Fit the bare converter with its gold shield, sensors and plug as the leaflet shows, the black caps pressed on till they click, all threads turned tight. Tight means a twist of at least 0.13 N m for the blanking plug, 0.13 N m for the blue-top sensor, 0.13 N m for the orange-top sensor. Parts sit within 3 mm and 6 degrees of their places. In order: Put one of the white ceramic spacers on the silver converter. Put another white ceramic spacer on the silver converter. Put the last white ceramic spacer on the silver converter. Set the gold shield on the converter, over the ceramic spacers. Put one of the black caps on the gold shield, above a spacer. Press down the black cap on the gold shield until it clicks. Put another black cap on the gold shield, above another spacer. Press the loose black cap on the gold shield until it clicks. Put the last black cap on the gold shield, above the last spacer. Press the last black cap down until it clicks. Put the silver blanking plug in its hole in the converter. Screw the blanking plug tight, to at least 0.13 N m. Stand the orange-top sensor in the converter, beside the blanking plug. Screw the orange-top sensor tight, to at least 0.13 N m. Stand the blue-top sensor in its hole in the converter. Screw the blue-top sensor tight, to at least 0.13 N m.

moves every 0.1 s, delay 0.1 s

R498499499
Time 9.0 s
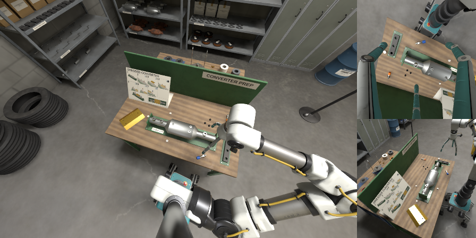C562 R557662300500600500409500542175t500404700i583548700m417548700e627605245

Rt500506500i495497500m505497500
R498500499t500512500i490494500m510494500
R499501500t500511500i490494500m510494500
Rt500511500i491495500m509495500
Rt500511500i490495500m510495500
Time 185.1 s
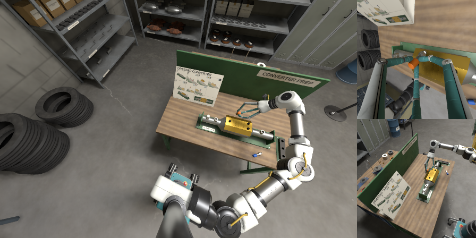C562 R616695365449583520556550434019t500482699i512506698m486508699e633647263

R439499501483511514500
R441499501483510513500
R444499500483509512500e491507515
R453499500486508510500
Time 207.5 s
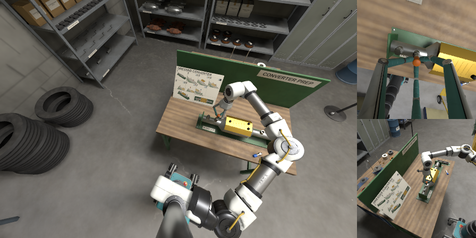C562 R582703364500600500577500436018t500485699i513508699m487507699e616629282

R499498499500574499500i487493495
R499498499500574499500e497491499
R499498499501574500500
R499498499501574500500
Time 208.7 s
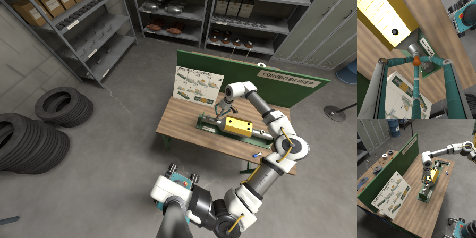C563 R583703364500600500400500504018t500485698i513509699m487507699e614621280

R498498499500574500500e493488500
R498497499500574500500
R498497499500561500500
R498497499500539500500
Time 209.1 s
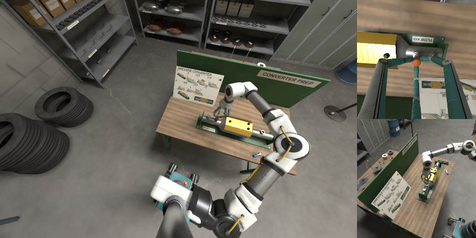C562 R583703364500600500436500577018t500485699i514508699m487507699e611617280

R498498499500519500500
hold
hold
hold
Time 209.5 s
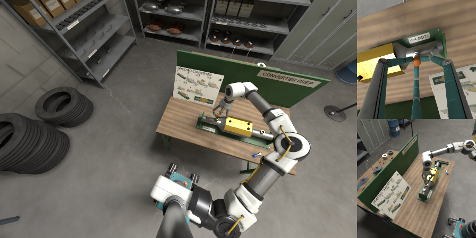C562 R582703364500600500456500590018t500485699i514508699m487507699e610615280

R498498499500492499500t500507498i490495496m510495496
R498499499500482499500t500502499i497498499m504498499
R498499499500464500500t500499500i501500500m499500500
R499499499500447500500t500499500m499501500
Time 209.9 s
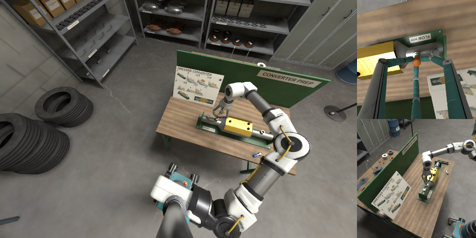C562 R582703364500600500446500584019t500484699i514509699m486507699e611615280

R499499499500436500500t500499500i502500500m499502500
R499499499500431500500t500498500i502501500m499502500
R499499499500429500500t500495500i504502500m496503500
R499499499500428500500e505512502
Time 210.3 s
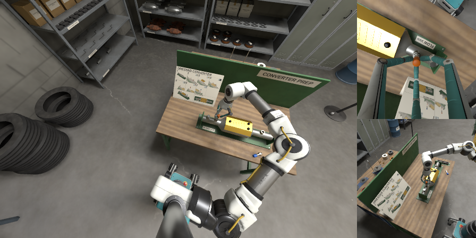C562 R582703364500600500404500530024t500482699i516510699m483509700e613619280

R499499500500428500500i503501500
R498499500500428500500t500499501
R499499500500428500500t500499501m500501500
R499499499500428500500
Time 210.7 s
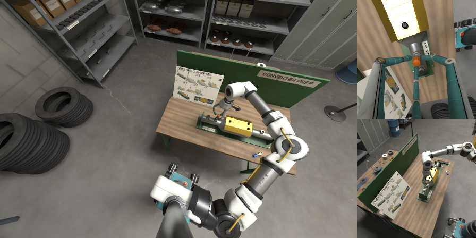C562 R582703364500600500413500451032t500478699i520511699m480511700e614623281

R499498499500428500500e503509501
R498498499500428500500
R498499499500428499500
R498499500500428500500
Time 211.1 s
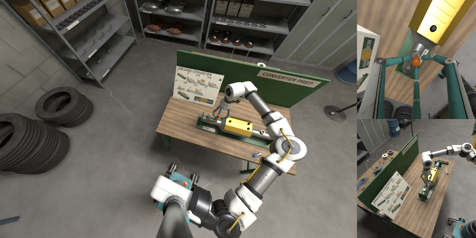C562 R582703364500600500476500403033t500477700i520511699m480512700e615625281

R499499499500428500500
R499499499500428500500
R499499499500428500500e502507501
R498498500500428500500
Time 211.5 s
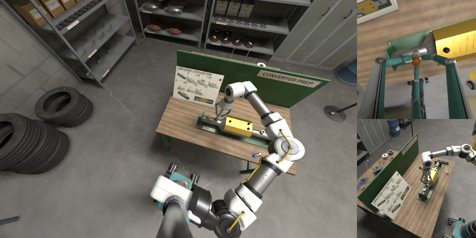C562 R582703364500600500554500416033t500477700i520511699m480512700e616629281

R498498500500428500500
R498499499500428500500
R499500499500428500500
R499499499500428500500
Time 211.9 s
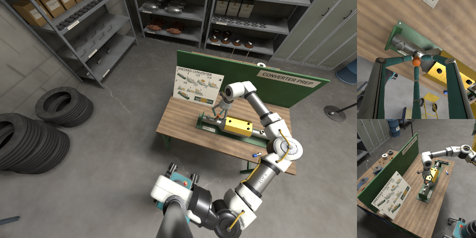C562 R583704364500600500598500481033t500477700i520511699m480512700e617631282

R499499499500428500500e502506500
R499499500500428500500
R499498500500428500500
R499498499500428500500t500503500i498499500m503498500
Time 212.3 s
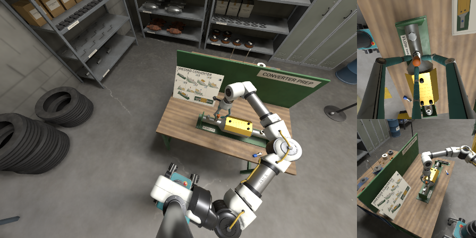C562 R583704364500600500581500558033t500477700i520511699m480512700e618633282

R499498499500428500500t500506500i496498500m504497500
R498499499499431500500m504497500
R498499499499450500500t500506500i496498500m505497500
R498499500500472500500t500506500i496498500m505498500
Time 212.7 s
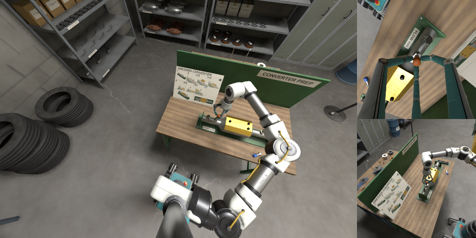C562 R582703364500600500516500599022t500483700i516509699m485509700e618635282

Rt500501500i496498500m501500500
Rt500504498i497497499m505498498
Rt500508497i492494497m511495496
Rt500509497i491494496m512495496
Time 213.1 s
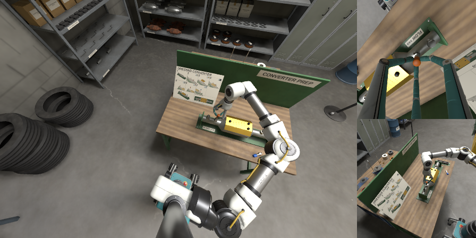C562 R582703364500600500500500600019t500485700i514509700m486507700e618636282

R498499500500512499500m511495496
R498499500500535499500e499496499
R498499500500555500500
R498498500500567500500
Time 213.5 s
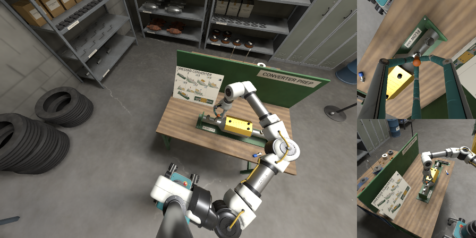C562 R582703364500600500521500598018t500485699i515508699m487508699e618635282

R499498500500571500500
R499498500500573500500t500510497i489495496m511493496e499493498
R499498500501574499500t500511497i488494496m512493496
R499498500501574499500t500512496i486493495m513492495
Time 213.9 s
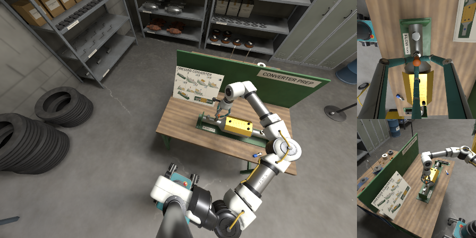C562 R582703364500600500584500554018t500485699i514508699m487507699e617633282

R499499500501574499500
R499499500500574500500
R499498500500574500500
R500498499500574500500e498492499
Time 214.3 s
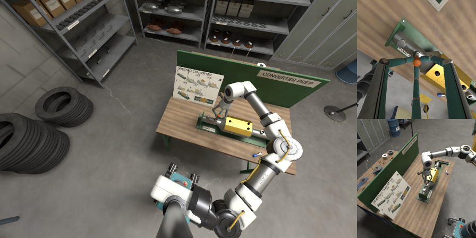C562 R582704364500600500596500474017t500485699i514508699m487507699e617631282

R500498499500574499500
R500498499500574499500
R500498499500574499500
R500498499501574499500
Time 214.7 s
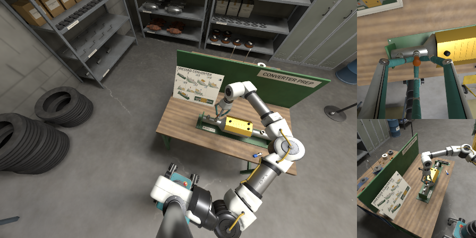C562 R582703364500600500545500411017t500485699i514508699m487507699e616628281

R500498499501574499500
R499498498500574500500e498493499
R499498498500574500500
R499498498500574500500
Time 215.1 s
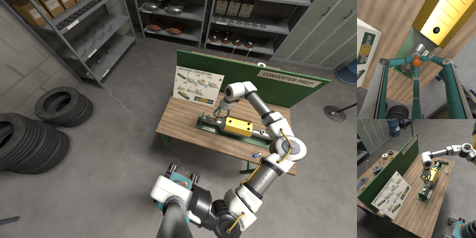C563 R582703364500600500465500407017t500485699i514508699m487507699e616626281

R499498498500574500500
R499498498500574500500e496490499
R499498498500574500500
R499498498500574499500
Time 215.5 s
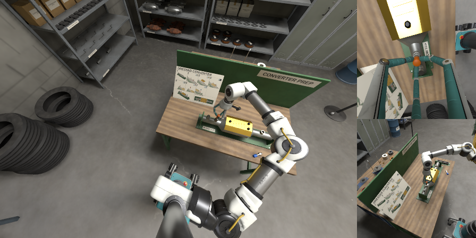C563 R583704364500600500407500463017t500486699i514508699m487507699e615623280

R498498498500574500500t500510497i489494496m511493496
R498498499500574500500t500511496i488493495m513492495
R498498499500574500500t500509497i489494496m512492496
R498498499500574500500t500508498i491495497m509494497e492488501
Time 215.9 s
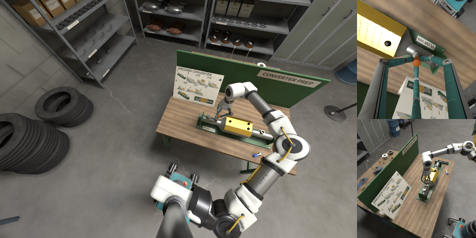C562 R583704364500600501410500544018t500486699i514508699m487507699e613620280

R498497499500561500500
R498498499500539500500
hold
hold
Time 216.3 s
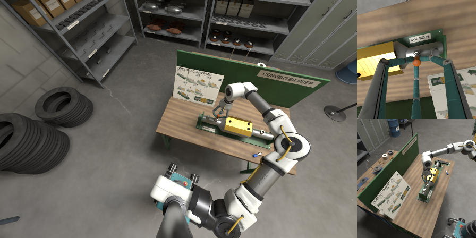C562 R583704364500600500453500588018t500486700i514508699m486507700e611616280

hold
hold
R498498499500492500500t500506498i493496497m507495497
R498499499500482500500t500502499i498499499m502498499
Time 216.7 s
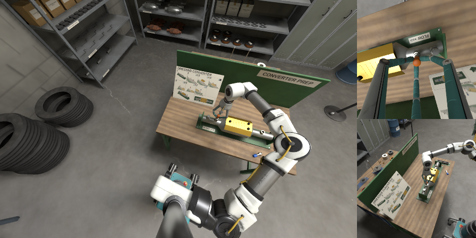C562 R582704364500600500456500590018t500486700i514508699m486507700e611616280

R498499499500465500500t500499500i501500500m500501500
R499499499500451500500t500499500i502500500m500501500
R499499499500440500500t500498500i502500500m500502500
R499499500500435500500t500498500i502501500m499502500
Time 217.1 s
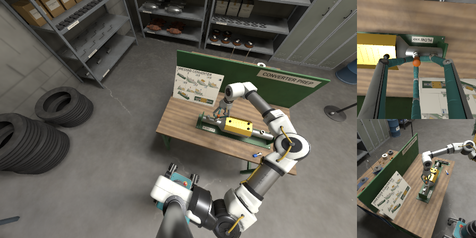C562 R582703364500600500424500565022t500484700i515509699m484508700e612617280

R499499500500433500500t500494500i505503500m496504500
R499499500500433500500i504502500
R499499499500433499500i502501500e503509502
R499499499500433499500
